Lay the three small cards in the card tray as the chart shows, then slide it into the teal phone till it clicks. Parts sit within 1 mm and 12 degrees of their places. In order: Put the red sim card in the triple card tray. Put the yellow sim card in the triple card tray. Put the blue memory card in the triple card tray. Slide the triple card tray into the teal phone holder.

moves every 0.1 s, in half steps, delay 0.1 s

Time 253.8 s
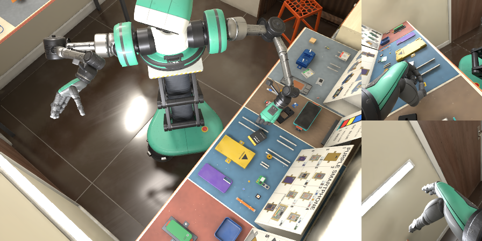C560 R371746400503538407401512501096t515488623i521606624m504606625r487607622l472604602e336759492 L567858446482597516567500574000t517462606i519446607m507457569r490459562l479460556e583797535

Li499491500m500500503l500500502
L502496499t500503500m500499502
Li500500501
Li500501500l500501501
hold
hold
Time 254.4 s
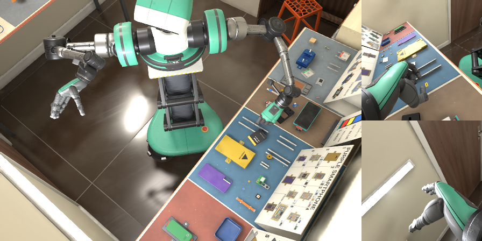C560 R371746400503538407401512501096t515488623i521606624m504606625r487607622l472604602e336759492 L568857445482597516568500574010t517470606i518435608m507456574r491460566l478460559e584796534

Lt500499500i500501500
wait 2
L497506502
L493514504
L491520505
L491522505e500498500
L495520503
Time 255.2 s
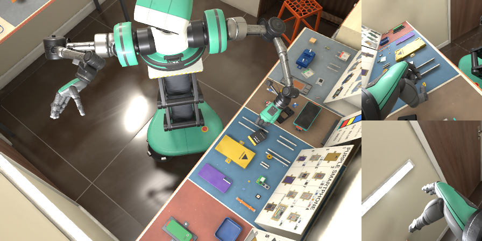C560 R371746400503538407401512501096t515488623i521606624m504606625r487607622l472604602e336759492 L567860446482597516568500574009t517470606i518436608m507456574r491460566l478461559e583797534

L498516501
L500510500
L500506500
hold
hold
hold
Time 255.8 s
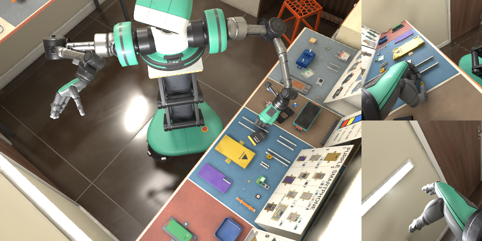C560 R371746400503538407401512501096t515488623i521606624m504606625r487607622l472604602e336759492 L566863446482597516568500574009t517470606i518436608m507456574r491460566l478461559e584797534

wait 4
Lt500496500i500505500
hold
hold
Lt500498500i501506500
Lt500498500
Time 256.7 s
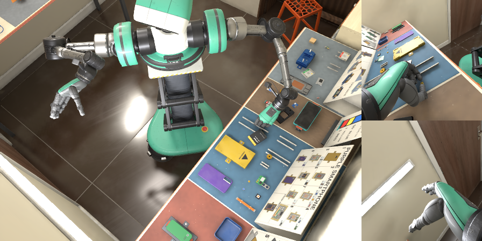C560 R371746400503538407401512501096t515488623i521606624m504606625r487607622l472604602e336759492 L566863446482597516568501574004t517466606i518439608m507456574r491460566l478461559e584797534

Li501505500
Lt500498500i500505500
Lt500498500i500505499
Lt500497500
L500500500500502500500t500497500
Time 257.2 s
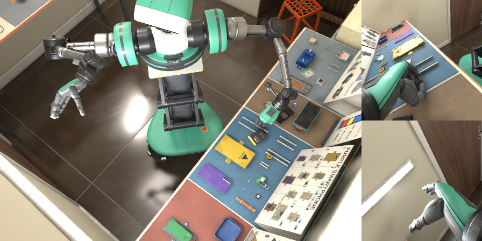C560 R371746400503538407401512501096t515488623i521606624m504606625r487607622l472604602e336759492 L566864446482597516568500574000t517463606i519447608m507456574r491460566l478461559e584797534

Lt500496500
Lt500496500i500501500
L500498500t500500499
Lt501498499i501503499m499500499r500500499l501500499
Lt501498498m500500497r500500497l501500498
Lt501496498i501504498l501500497
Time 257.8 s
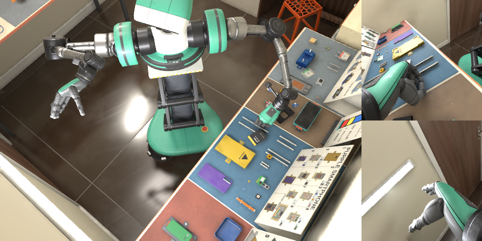C560 R371746400503538407401512501096t515488623i521606624m504606625r487607622l472604602e336759492 L566864446482597517568500573000t517460607i519448608m507456574r491460566l478461559e584797534

Lt500498499i500502499m500500497r500500497
Lm500500497r499500497l500499498
Lt500498499i500502499r499499498
hold
L500498500r500499499
hold
L500496500
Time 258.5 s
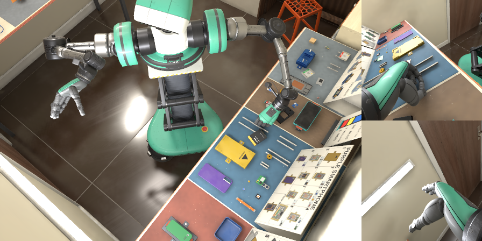C560 R371746400503538407401512501096t515488623i521606624m504606625r487607622l472604602e336759492 L566863446482597517568500573000t517460606i519449608m507456569r490459561l479460555e584797534

L498494501
L498488501
L500484500i500501499
L500486500
Lt500499499
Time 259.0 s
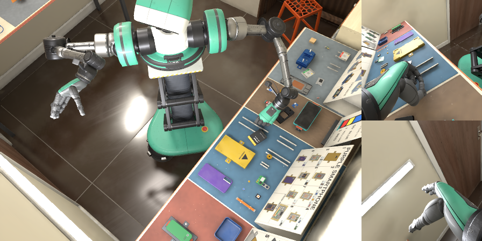C560 R371746400503538407401512501096t515488623i521606624m504606625r487607622l472604602e336759492 L566861446482597517568500573000t517460606i519449608m507456569r490459561l479460555e584796534

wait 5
Lt500498499
hold
hold
L505490497500498500500t500499499i500500499
L509484495t500503500i499495500m500500502r500500502l500500502
L509482495500498500500t501508502i499489501r500501504
L506486494500498500500t500509501i498488501m500500502r500501505l500500503
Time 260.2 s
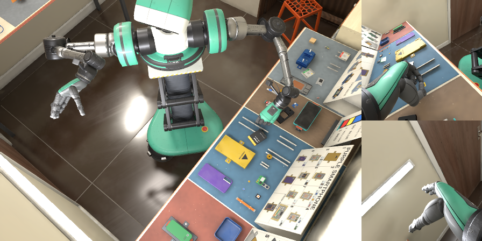C560 R371746400503538407401512501096t515488623i521606624m504606625r487607622l472604602e336759492 L567859446482597516568500574000t517461606i519447607m507456569r490459561l479460556e584796534

L504492495m500500502r500501503
Lm500500502r500500502
Li500500499m500500504l500501501
hold
Li500501500
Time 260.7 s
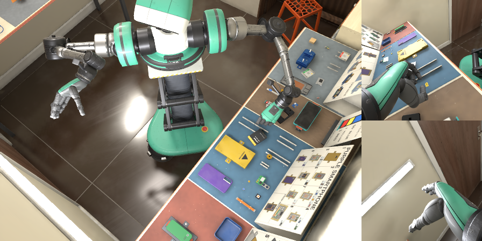C560 R371746400503538407401512501096t515488623i521606624m504606625r487607622l472604602e336759492 L568857445482597516567500574009t517469607i517436608m507456572r490460566l478460558e584796534

hold
hold
L499500503497500495500
L500500504494500490500
L501502506491500484500
L500504507490502478500
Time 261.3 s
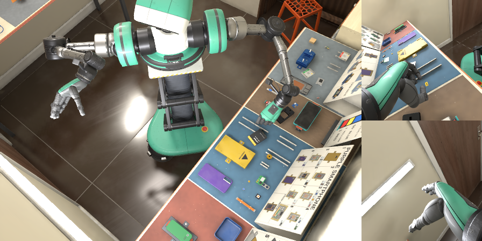C560 R371746399503538407401512501096t515488623i521606624m504606625r487607622l472604602e336759492 L568857445487598513567499574009t517470607i518436608m507456575r490460566l478461559e583797536

L502506511485502470500
L503506512480502461500
L501506513480502461500
L499508510482504464500
L500510507485502474500
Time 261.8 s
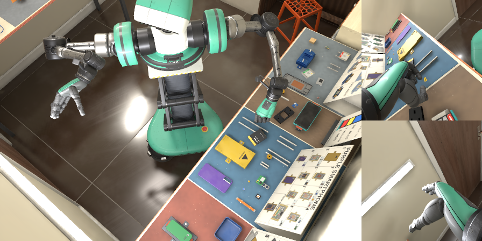C560 R371746400503538407401512501096t515488623i521606624m504606625r487607622l472604602e336759492 L570859447516599498567491574009t517470607i518436608m507456575r490460566l478461559e578799546

L503510505490502483500
L502512503e497496511
L499514503499500498500
L500512500
L500510500
